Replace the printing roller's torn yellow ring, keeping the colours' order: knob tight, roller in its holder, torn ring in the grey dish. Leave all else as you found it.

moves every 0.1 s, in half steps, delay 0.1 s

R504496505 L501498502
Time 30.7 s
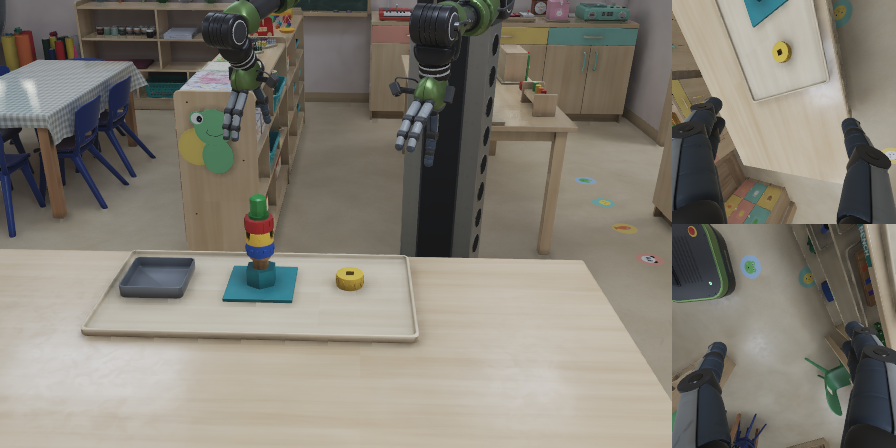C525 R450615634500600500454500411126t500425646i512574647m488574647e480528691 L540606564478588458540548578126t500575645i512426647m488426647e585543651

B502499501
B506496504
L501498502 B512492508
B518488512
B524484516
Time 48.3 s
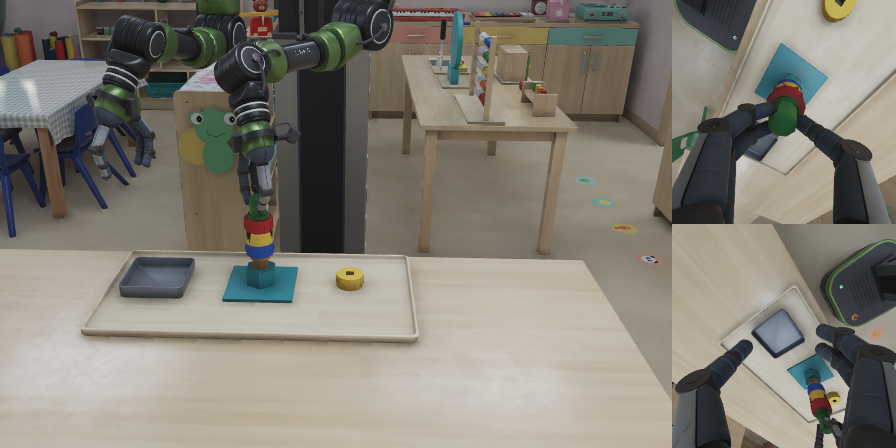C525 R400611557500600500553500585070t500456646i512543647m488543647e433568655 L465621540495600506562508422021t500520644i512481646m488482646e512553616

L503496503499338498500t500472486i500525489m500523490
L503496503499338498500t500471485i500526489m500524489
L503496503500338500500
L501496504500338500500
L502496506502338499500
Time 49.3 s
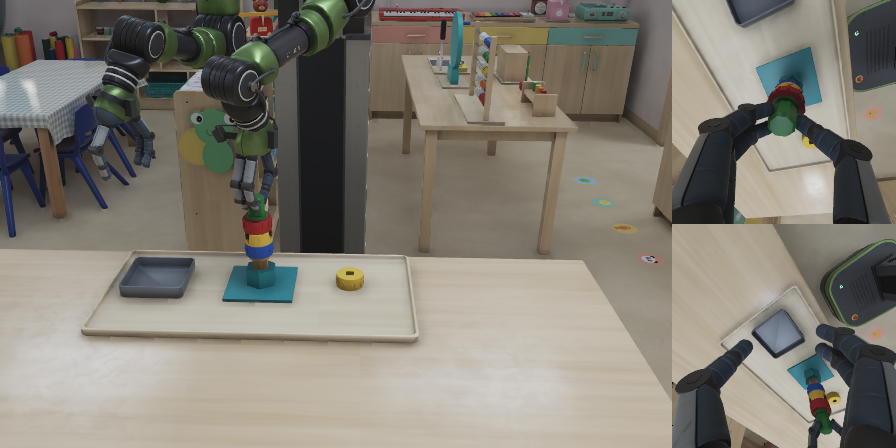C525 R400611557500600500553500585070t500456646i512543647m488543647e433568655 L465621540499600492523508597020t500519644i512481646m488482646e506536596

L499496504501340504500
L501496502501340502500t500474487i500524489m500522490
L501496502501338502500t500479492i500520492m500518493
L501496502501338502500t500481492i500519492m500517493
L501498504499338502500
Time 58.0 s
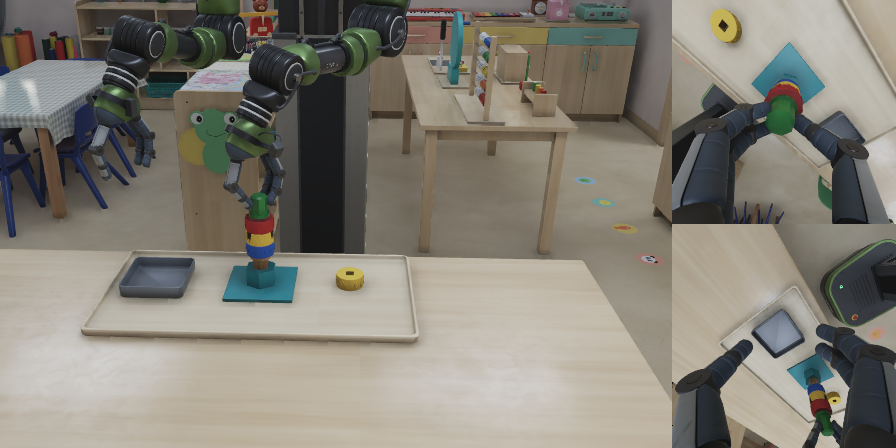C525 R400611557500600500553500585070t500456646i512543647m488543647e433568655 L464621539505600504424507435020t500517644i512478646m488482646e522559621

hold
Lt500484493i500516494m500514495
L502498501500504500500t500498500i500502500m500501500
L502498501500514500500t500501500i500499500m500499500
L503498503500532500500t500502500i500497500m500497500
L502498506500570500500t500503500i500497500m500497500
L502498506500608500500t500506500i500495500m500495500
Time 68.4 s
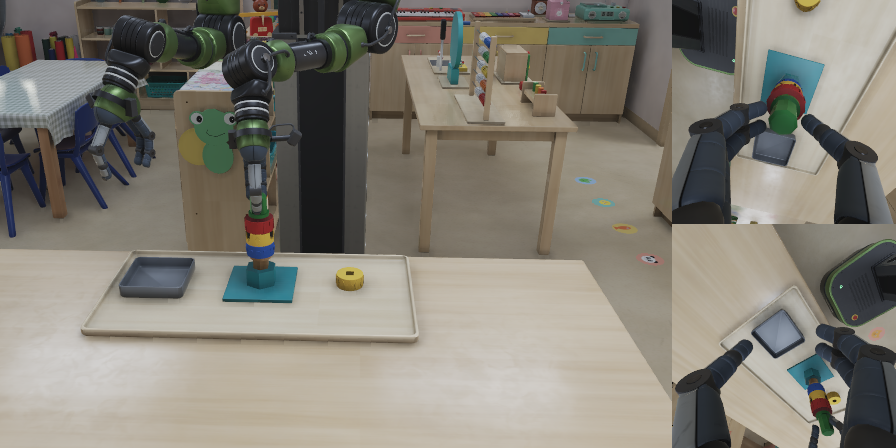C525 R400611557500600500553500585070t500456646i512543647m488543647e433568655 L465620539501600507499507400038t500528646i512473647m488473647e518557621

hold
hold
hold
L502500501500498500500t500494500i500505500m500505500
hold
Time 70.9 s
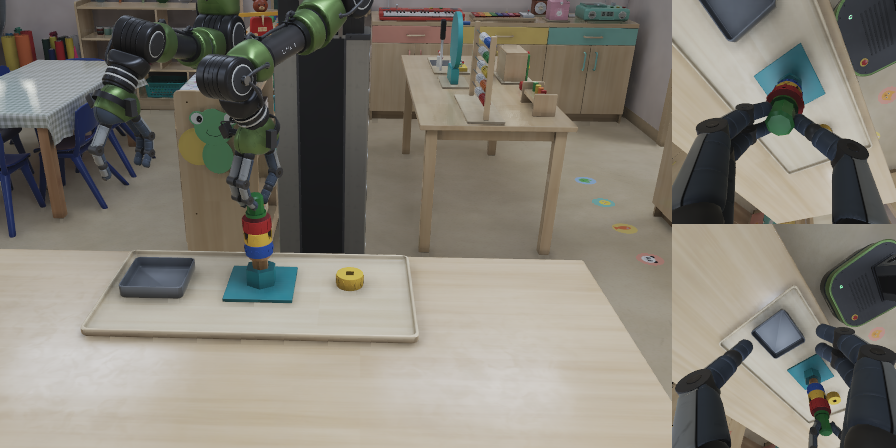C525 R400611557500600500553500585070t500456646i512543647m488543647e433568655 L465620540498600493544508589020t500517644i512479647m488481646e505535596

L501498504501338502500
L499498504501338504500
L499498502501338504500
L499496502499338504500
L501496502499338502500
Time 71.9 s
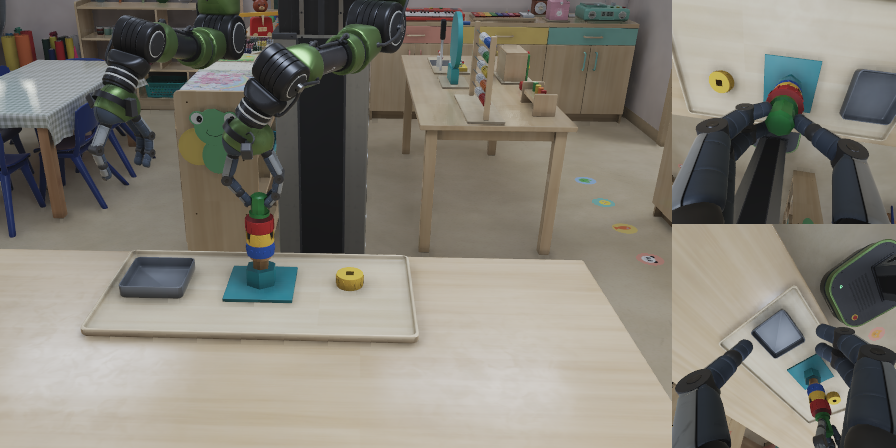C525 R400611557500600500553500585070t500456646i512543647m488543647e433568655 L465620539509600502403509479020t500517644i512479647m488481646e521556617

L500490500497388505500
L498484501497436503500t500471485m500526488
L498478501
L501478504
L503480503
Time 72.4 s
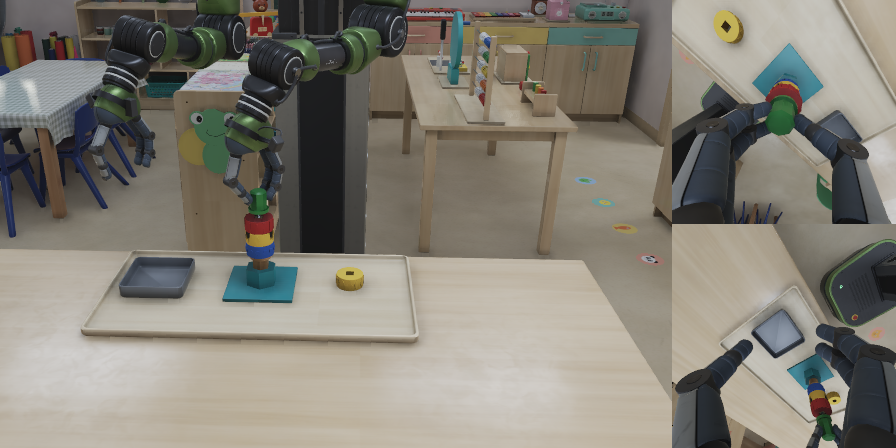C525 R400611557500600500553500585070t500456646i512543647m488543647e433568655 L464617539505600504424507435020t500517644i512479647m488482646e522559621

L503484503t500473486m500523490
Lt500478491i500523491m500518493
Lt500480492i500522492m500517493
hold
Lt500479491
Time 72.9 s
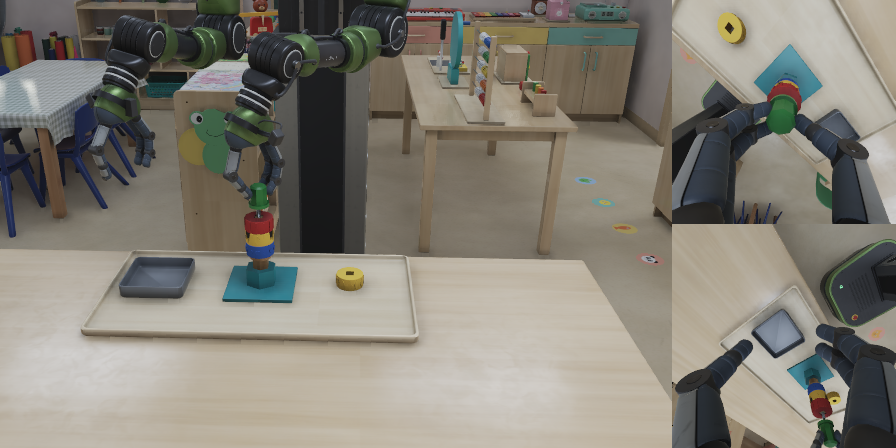C525 R400611557500600500553500585070t500456646i512543647m488543647e433568655 L464615539506600504424507435020t500518645i512479647m488482646e522559621

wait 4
L501498504
hold
hold
R541500491500496500500 L541494505
R580502480500492500500 L581492507
R614504471500488500500 L619500509
R628502469500488500500 L633512507
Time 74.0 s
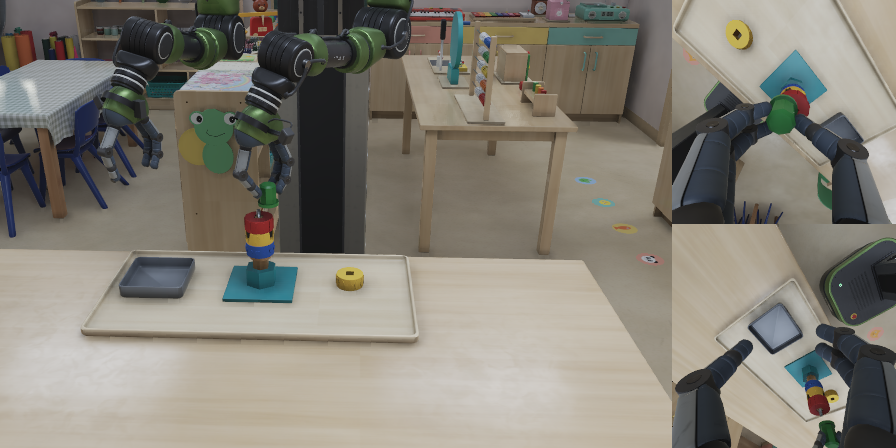C525 R409612555500600500550500587070t500456646i512543647m488543647e433568654 L474615540506600504424507435020t500518645i512479647m488482646e527561625

R630504468500488500500 L639532508
R628504469499488498500 L637548508
R626504468499488498500 L637558508
R626504468499488498500 L635564509
R626504468499488498500 L635564507
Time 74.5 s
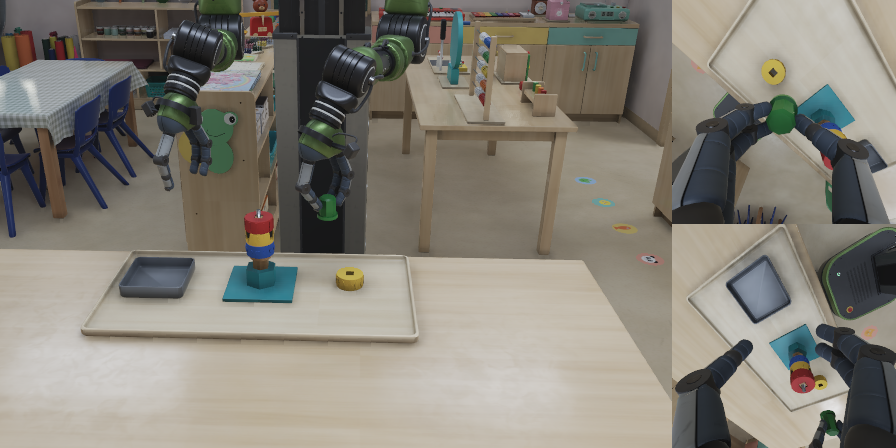C525 R435613548500600500542500591070t500456646i512543647m488543647e435567649 L501624541505600504424507435020t500518645i512479647m488482646e538565633

R626506468499488498500 L635566509
R622506469499488498500 L635566509
R616512470500490500500 L635566509
R597522476500492500500 L635566507
R574536482500494500500 L635566507
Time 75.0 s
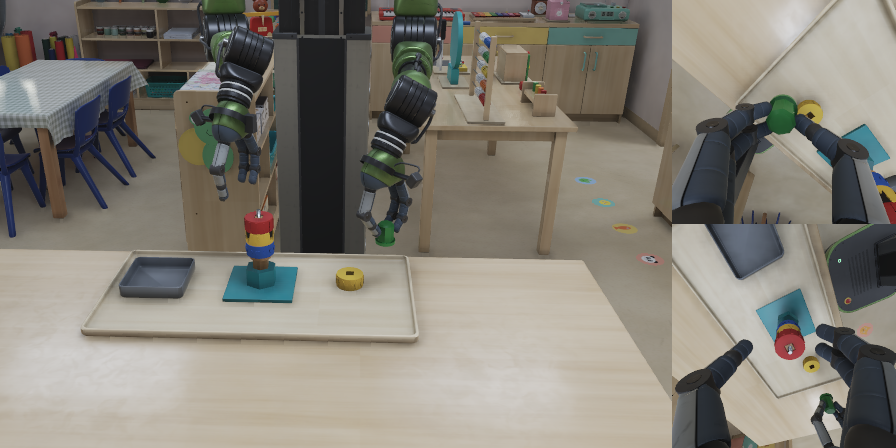C525 R459615541500600500536500593070t500456646i512543647m488543647e440566640 L529638542505600504424507435020t500518645i512479647m488482646e543566636

R545540492499496498500 L635566509t500476490i500524490m500519492
R522538496 L629560508t500473487i500527488m500522490
R506524500498498499500 L591542508t500471485i500529487m500524489
L551522505
hold
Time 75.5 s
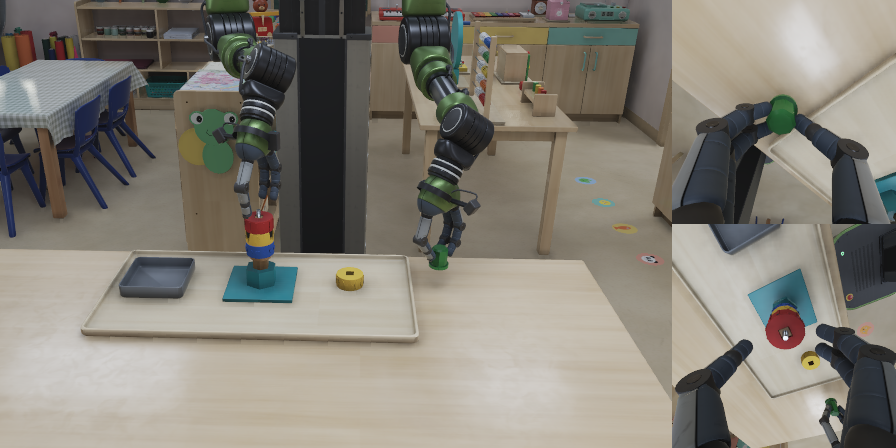C525 R465622539500600500534500594070t500456646i512543647m488543647e442565638 L551649543505600504424506435020t500518645i512479647m488483646e548565634

Lt500476489i500525489m500520491
Lt500480492i500522491m500516493
hold
hold
L498498501
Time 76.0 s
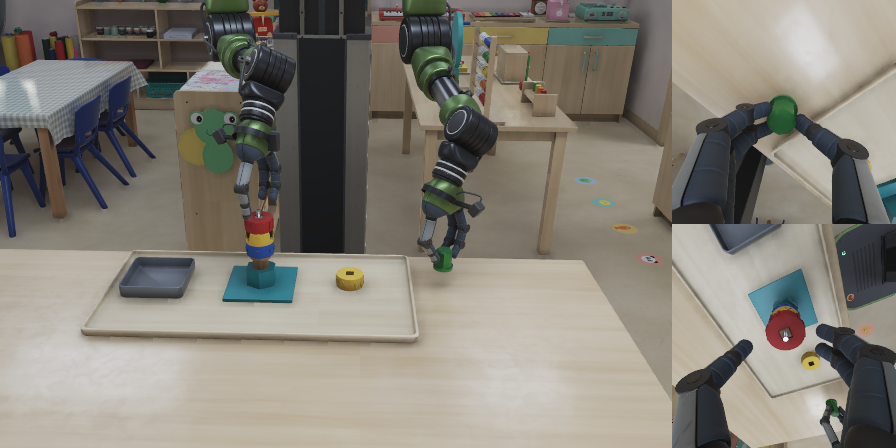C525 R465622539500600500533500594070t500456646i512543647m488543647e442565638 L552649543505600504424507435020t500518645i512479646m488483646e548565634

R497498503 L496498501
hold
L496498501
hold
hold
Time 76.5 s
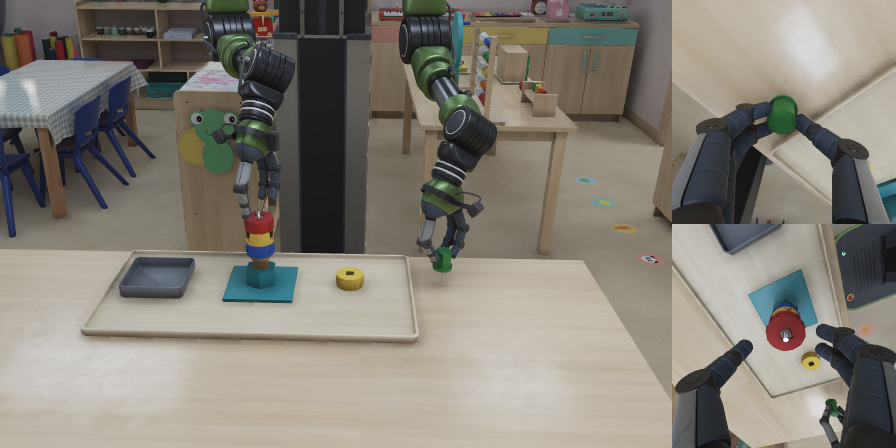C525 R465622540500600500533500594070t500456646i512543647m488543647e441565638 L551649543506600504424507435020t500518645i512479646m488483646e548565634

hold
R499516502t500505500i500495500m500495500
R501534502
R501548502t500505500i500495500m500495500
R501552502t500505500i500495500m500495500
R500552500t500505500i500495500m500495500
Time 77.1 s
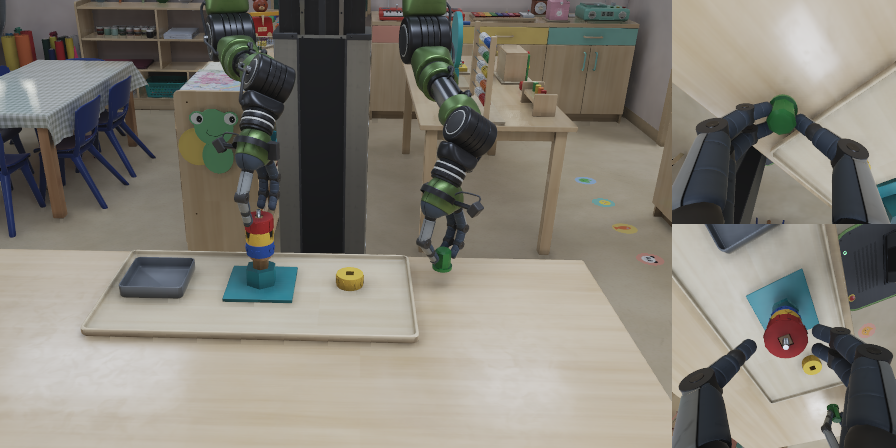C525 R465628540500600500533500594059t500461646i512538647m488538647e442565638 L551649543506600504424507435020t500518645i512479646m488483646e548565633

R498550501t500505500i500495500m500495500
R499536502t500505500i500495500m500495500
R499520502t500505500i500495500m500495500
Rt500505500i500495500m500495500
R499504502t500503499i500498499m500498499
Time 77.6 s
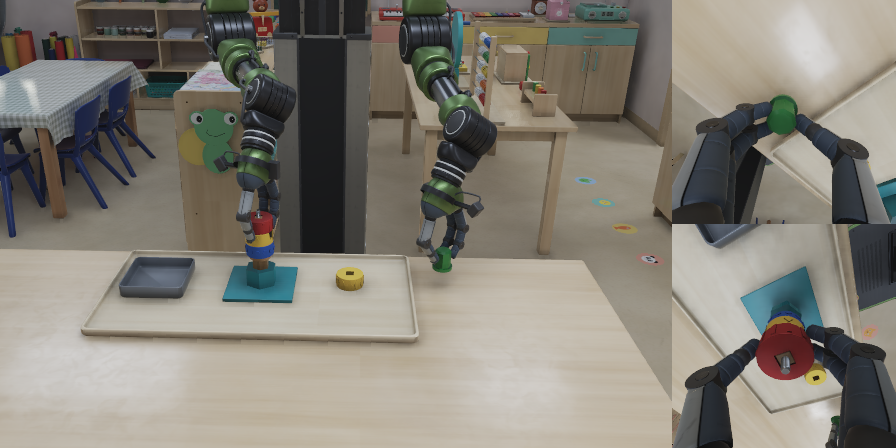C525 R465635539500600500533500594048t500467646i512532647m488532647e442565637 L551649543505600504424507435020t500518645i512479646m488483646e548565633

Rt500508498i500494499m500494499
R499500502t500514496i500489498m500489498
R499476502t500515496i500488498m500488498
R499448502t500515496i500487497m500487497
R501422502
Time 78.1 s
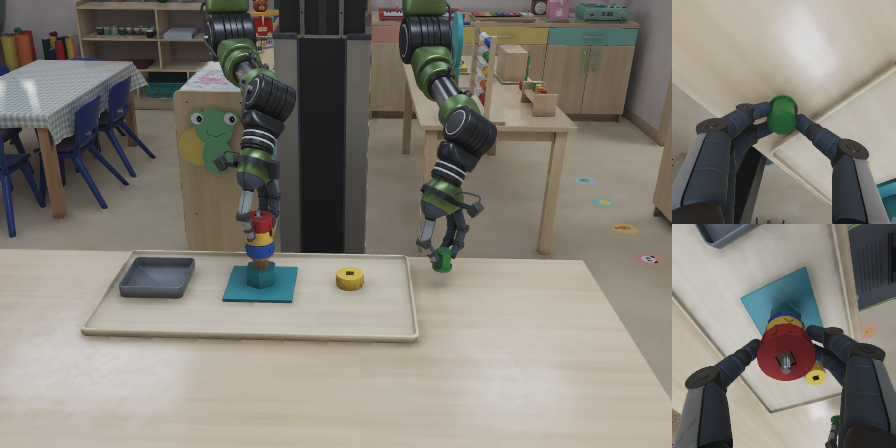C525 R465632539500600500533500594046t500469645i512532646m488532646e442565637 L551649543505600504424507435020t500518645i512479646m488483646e548565633

R497408503
R482408503
R461416502
R426446504
R395480504502502499500
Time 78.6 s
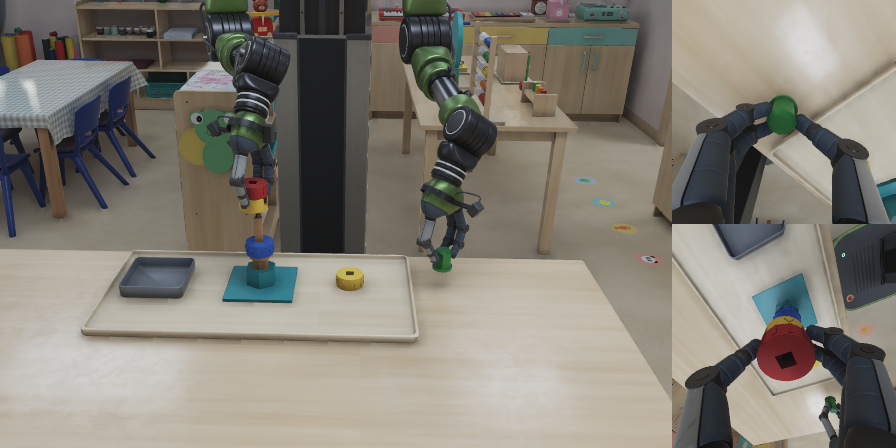C525 R460616539500600499533501594045t500469645i512531646m488532646e440566639 L551649543505600504424507435020t500518645i512479646m488483646e548565634

R377514505502504499500
R371534504500508500500
R375552505500510500500
R379562504499514502500
R385570505499516502500
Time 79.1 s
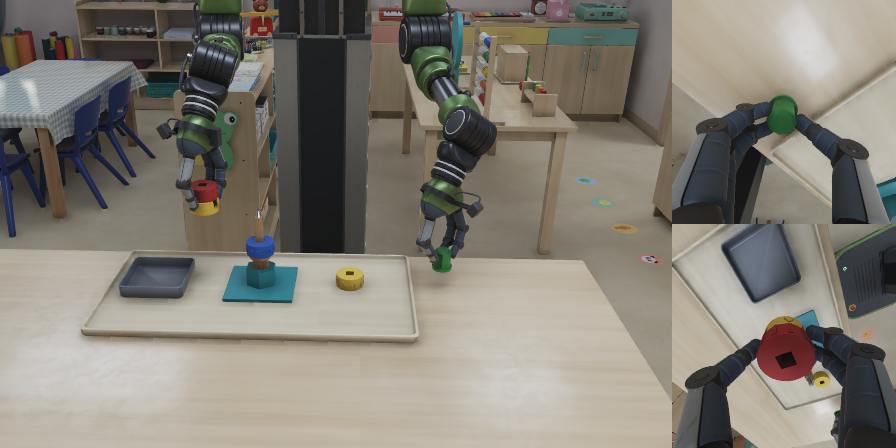C525 R435622540501600500538499592045t500469645i512531646m488532646e435567643 L551649543506600504424507435020t500518645i512479646m488483646e548565633

R389576503499518502500
R398582505500516500500
R412586503500514500500
R437588503500510500500
R459586503498508501500
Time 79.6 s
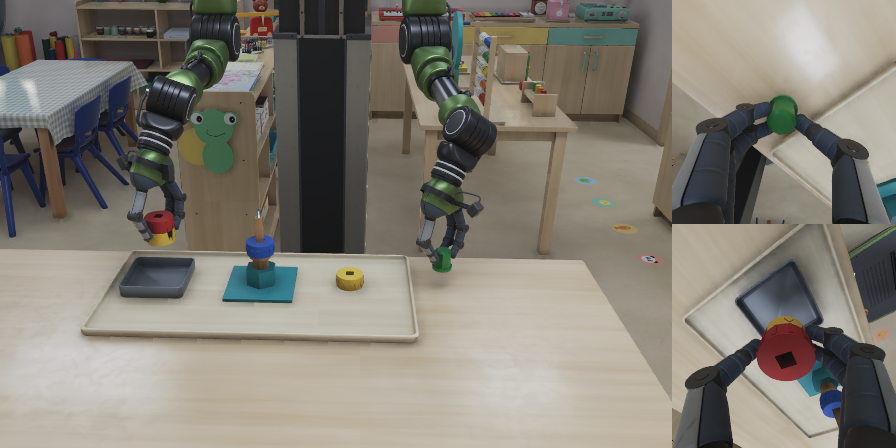C525 R416639540501600500548499588045t500469645i512531646m488532646e432566640 L551649543506600504424507435020t500518645i512479646m488483646e548565633

R480572503
R490552503 L501498502
R499528502
hold
hold
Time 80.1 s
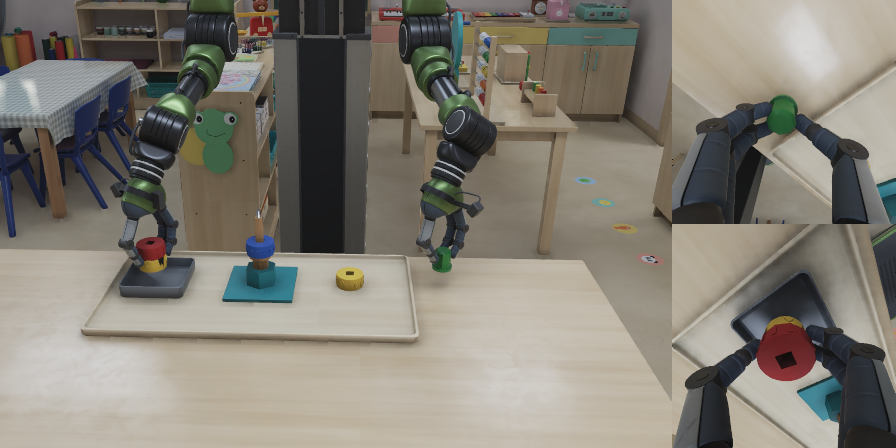C525 R413650540501600500550500587045t500469645i512531646m488532646e431565637 L551649543506600504424507435020t500518645i512479646m488483646e548565634

R501500502
hold
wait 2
R502512501
R505526503
R507538502
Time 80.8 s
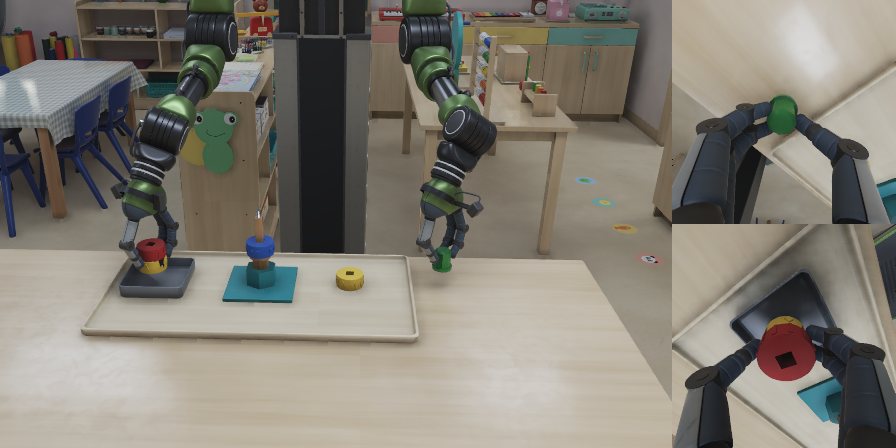C525 R413651540500600500549500587045t500469645i512531646m488532646e431565636 L551649543506600504424507435020t500518645i512479646m488483646e548565633

R507538502
R504532501
R503524503
R501514502
hold
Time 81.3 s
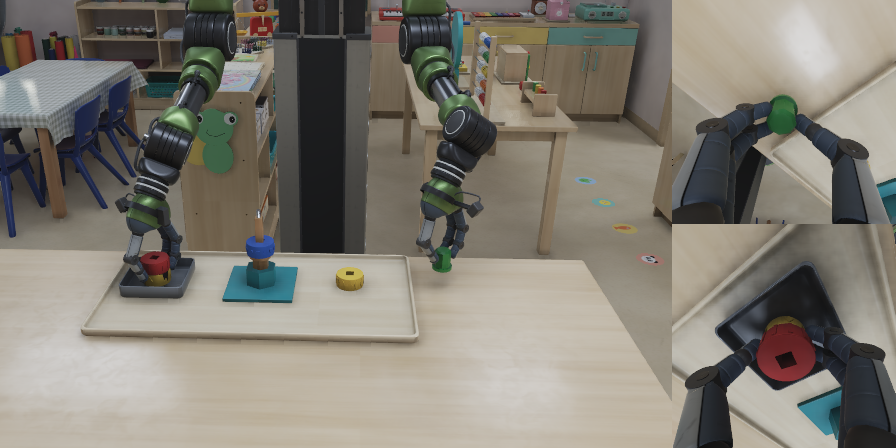C525 R414658540500600500549500587045t500469645i512531646m488532646e431564634 L551649543506600504424507435020t500518645i512479646m488483646e548565633

Li500523490m500515494
hold
hold
R501502502t500511498i500490498m500490498
R501500502t500504500i500497500m500497500
R501496504t500499500i500501500m500501500
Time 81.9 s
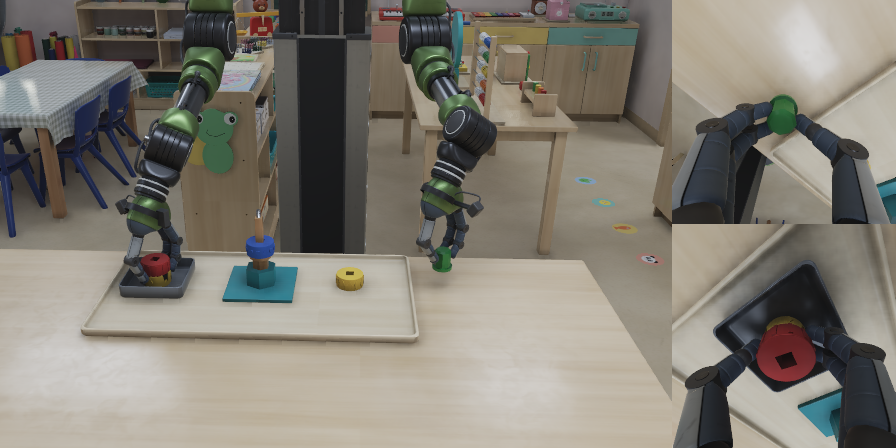C525 R414658540500600500549500587046t500469645i512532646m488532646e431564633 L551649543506600504424507435020t500519645i512479646m488483646e548565633

R501488504t500498500i500502500m500502500
R499460504t500497500i500503500m500503500
R501430502t500496500i500504500m500504500
R511406501500498500500t500493500i500506500m500506500
R528398503500496500500
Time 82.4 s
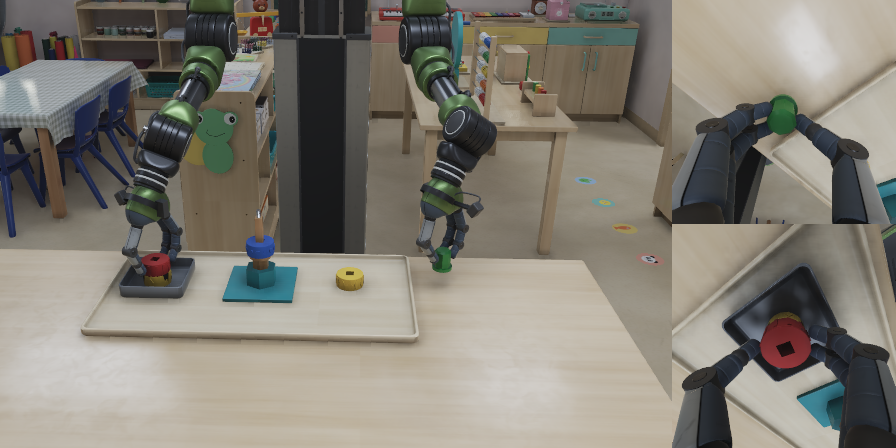C525 R415650540500600499549500587056t500463645i512536646m488537646e432566638 L551649543506600504424507435020t500519645i512479646m488483646e548565634

R556398501500492500500i500503500m500503500
R581400501500488500500
R599404498500486500500
R607406498502484499500
R614414500502484499500
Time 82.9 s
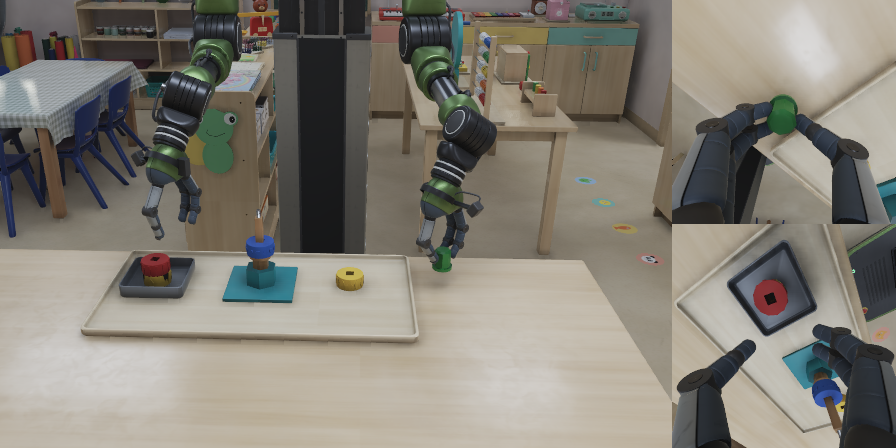C525 R430630540500600499543501590062t500460645i512539646m488539646e435567643 L551649543506600504424507435020t500519645i512479646m488483646e548565633

R620422500502482499500
R629440502500480500500
R635456500500478500500
R642476503499478498500
R644488502499478498500
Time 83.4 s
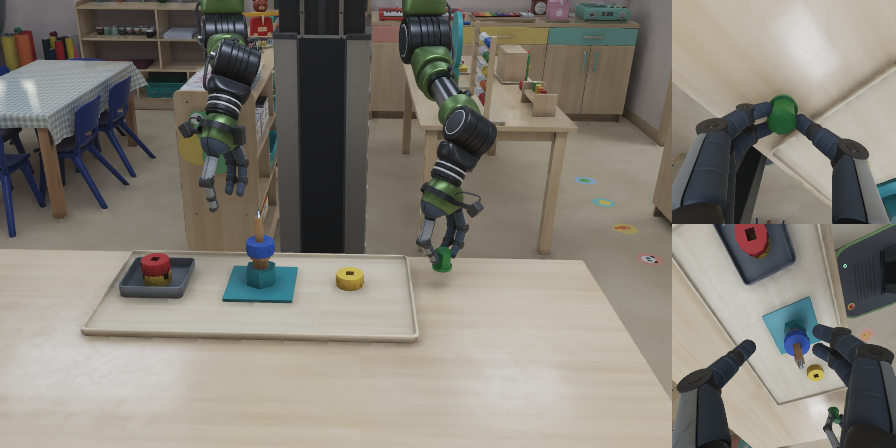C525 R456618540499600500530501596062t500460645i512539646m488539646e439566640 L551649543506600504424507435020t500519645i512479646m488483646e548565633

R644504504501478498500
R642518503500480500500
R638536506500484500500
R634552505499488498500
R626568505499492498500
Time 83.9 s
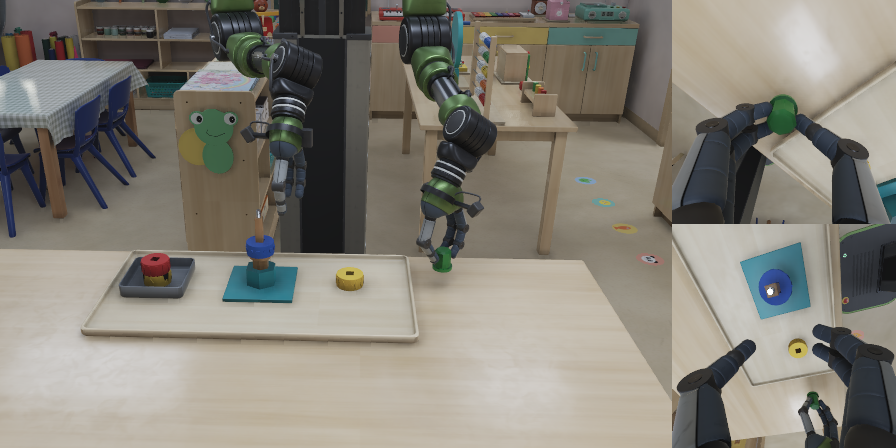C525 R484622540499600500517500599062t500460645i512539646m488539646e447564634 L551649543506600504424507435020t500519645i512479646m488483646e548565633

R616582506
R599594506
R585600506
R559604504
R538602504
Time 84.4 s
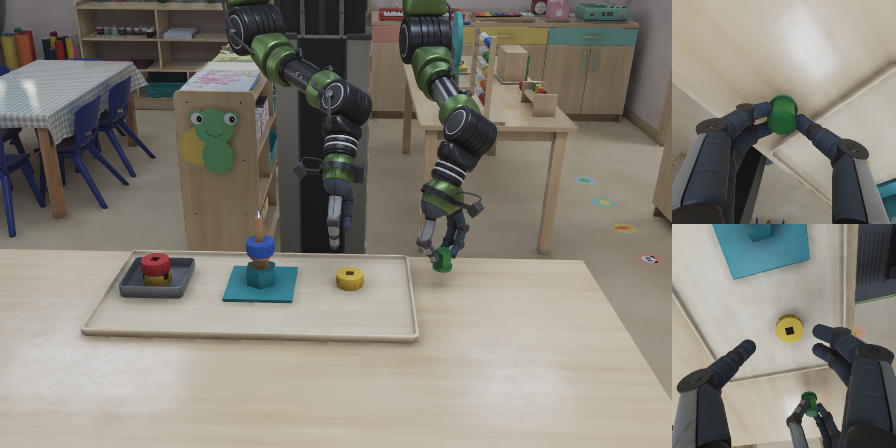C525 R505641540499600500515500599062t500460645i512539646m488539646e459558624 L551649543506600504424507435020t500519645i512479646m488483646e548565634

R518584505
R505560505
R499532504
hold
hold
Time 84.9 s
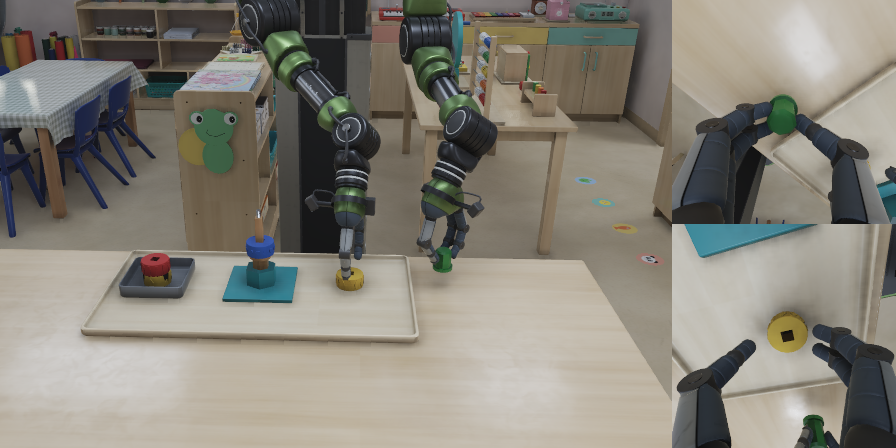C525 R507653540500600500515500599062t500460645i512539646m488539646e465552617 L551649543505600504424507435020t500519645i512479646m488483646e548565634

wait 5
R497498503
hold
hold
hold
hold
R499496502e497508503 L499496502e499506498
Re492524508 Le501516502
Re486540516 Le499528504
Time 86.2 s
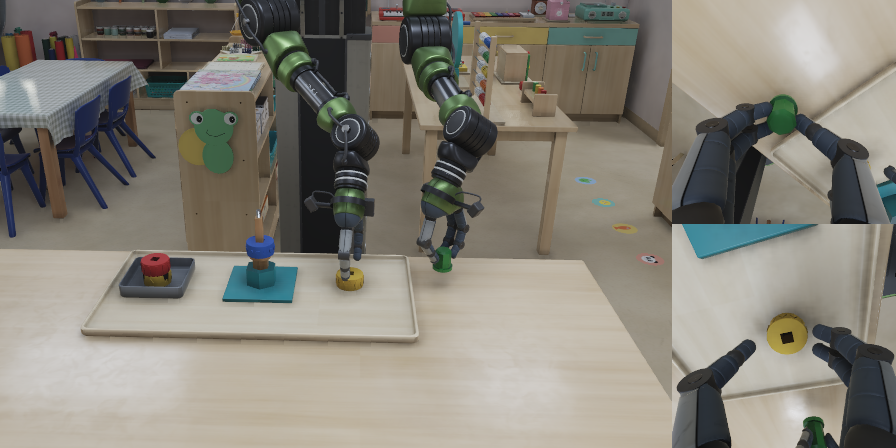C525 R507653540500600500515500599062t500460645i512539646m488539646e465554618 L551649543505600504424507435020t500519645i512479646m488483646e548566634

Re486548516 Le499534504
R499498502e487544514 L499498502e499534504
Re492532508 Le500526500
hold
R498498501 L498498501
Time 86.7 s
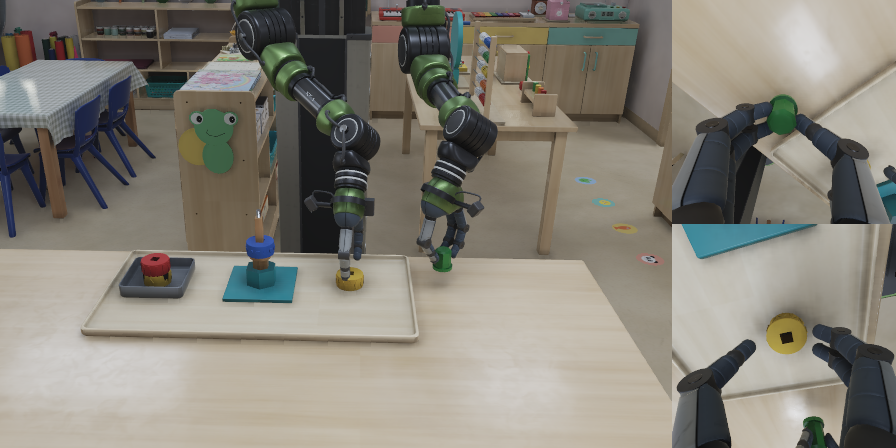C525 R507653541500600500515500599062t500460645i512539646m488539646e462562621 L551649543505600504424507435020t500519645i512479646m488483646e548572635

hold
hold
R499510502t500505500i500495500m500495500
R501522502
R501532502t500505500i500495500m500495500
R502532501t500505500i500495500m500495500
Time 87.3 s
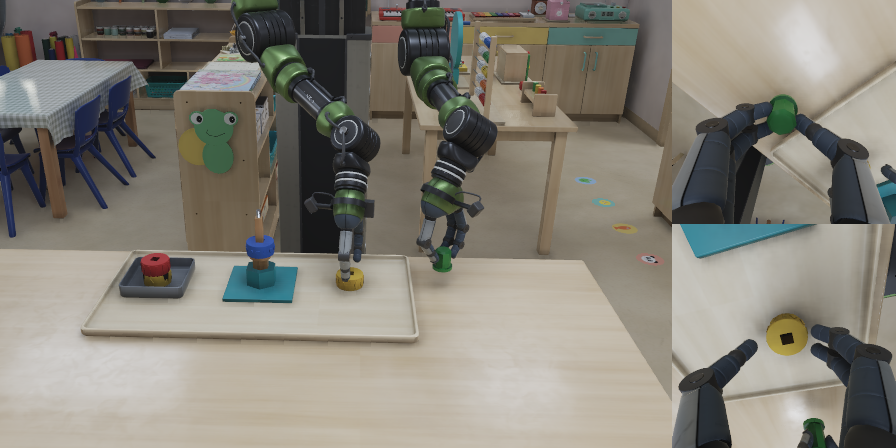C525 R507656541500600500515500599055t500463645i512535646m488536646e464561620 L551649543505600504424507435020t500519645i512479646m488483646e548572635

R501524504t500505500i500495500m500495500
Rt500505500i500495500m500501500
R499504502t500501500i500499500m500499500
R497502503t500506499i500496499m500495499
R497502503t500512497i500491498m500490498
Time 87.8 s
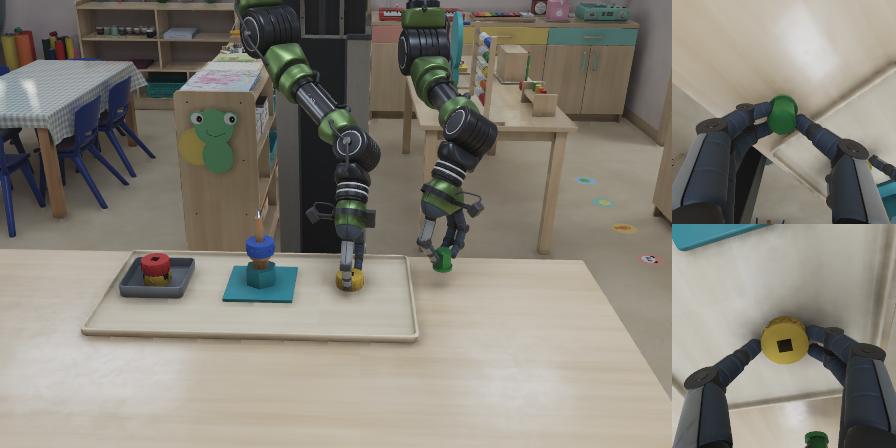C525 R508659540500600500515500599049t500467645i512532647m488533646e465559617 L551649543505600504424507435020t500519645i512479646m488483646e548572635

R499498502t500515497i500488498m500488498
R498478501t500514497
R498452501t500515497i500487498m500488498
R496418501
R493392504
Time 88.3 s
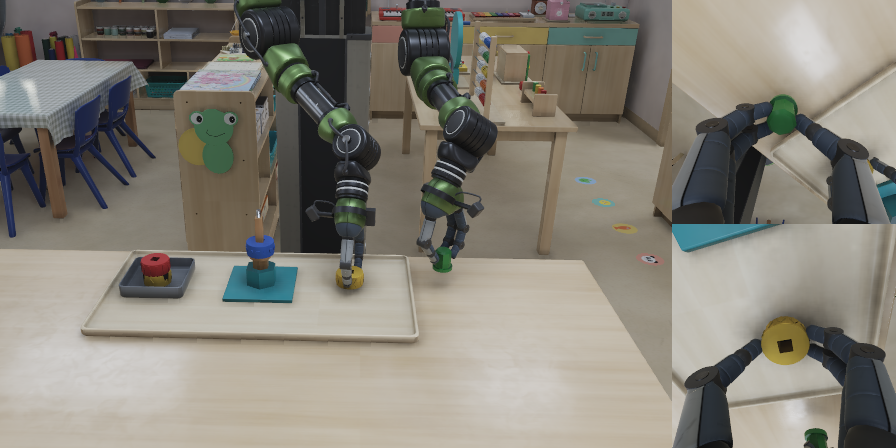C525 R507656540500600500515500599046t500469645i512531646m488532646e463561621 L551649543505600504424507435020t500519645i512479646m488483646e548572635

R480378503502500499500
R468376503
R446384500
R427392499
R413400499
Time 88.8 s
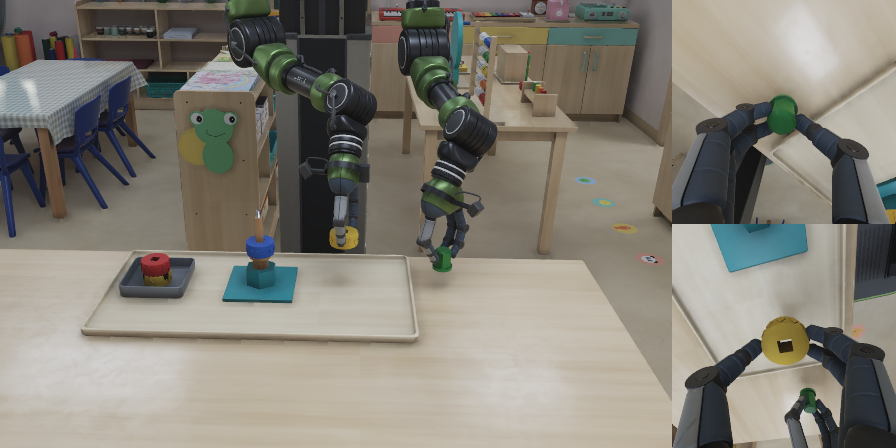C525 R502632540500600500515500599046t500469645i512531647m488532646e454567629 L551649543505600504424507435020t500519645i512479646m488483646e548572635

R404408497
R398420499
R392436499
R387456498
R387478498
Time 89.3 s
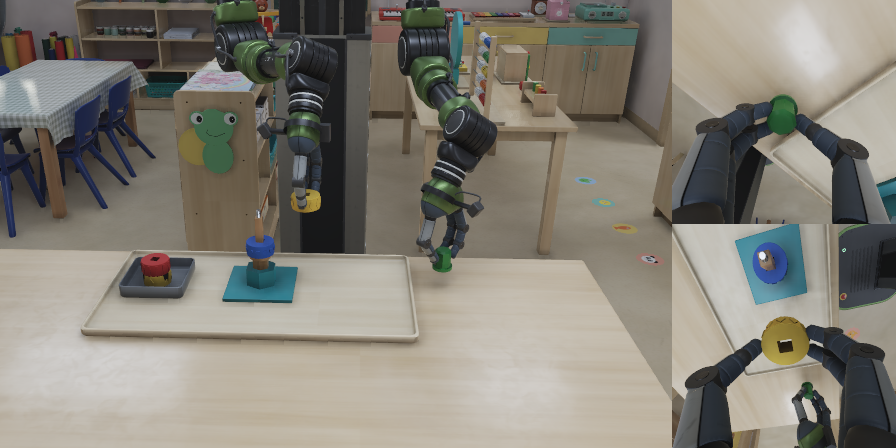C525 R482616540500600500515500599046t500469645i512531647m488532646e446570634 L551649543505600504424507435020t500519645i512479646m488483646e548572635

R398498497
R417514498
R446520500
R471520502
R490514503
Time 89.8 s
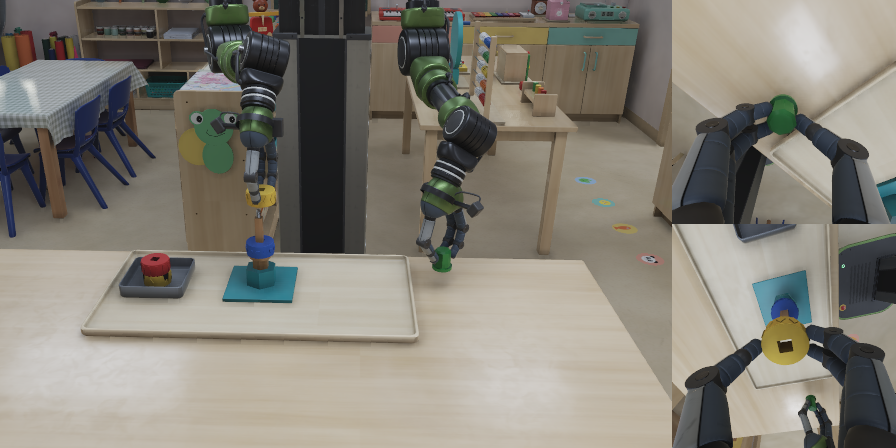C525 R465617539500600501515499599046t500469645i512531647m488532646e441572638 L551649543505600504424507435020t500519645i512479646m488483646e548572635

hold
hold
hold
hold
hold
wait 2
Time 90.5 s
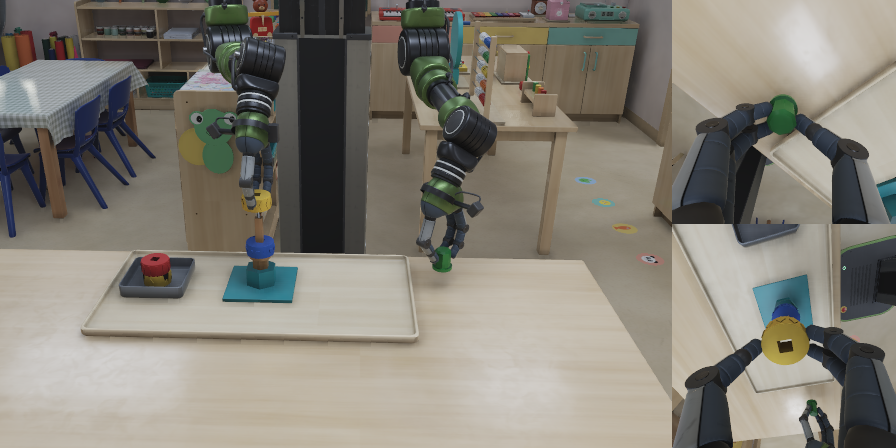C525 R465618539500600500515500599046t500469645i512531647m488532646e441572638 L551649543505600504424507435020t500519645i512479646m488483646e548572635

R501498502
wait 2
R501502504500498500500
R503508503500494500500
R504522505
R501534504
R499542504
R499546502
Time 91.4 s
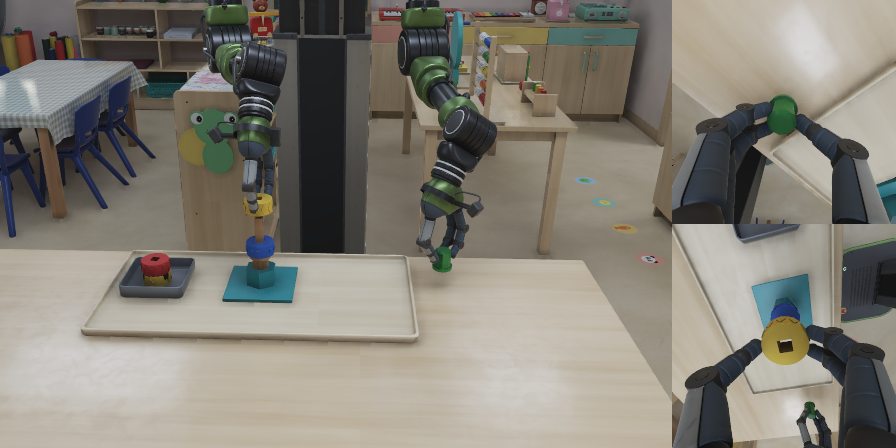C525 R465622539500600501513499599046t500469645i512531647m488532646e441572639 L551649543505600504424507435020t500519645i512479646m488483646e548572635

R499554502
R499560502
R499560502
R499550502
R501530502
